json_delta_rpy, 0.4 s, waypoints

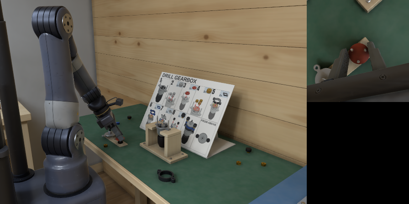R 327 96 38, 45 -21 -87, -42 -91 0, 37. Base. Camera -193 -830 492, 58 77 -28, 80 -60 -1

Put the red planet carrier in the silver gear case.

{"arm": {"position": {"x": 44.5, "y": -71.4, "z": 119.7}, "rotation": {"roll": 0.1, "pitch": -0.4, "yaw": -9.7}, "grip": 0.01}}
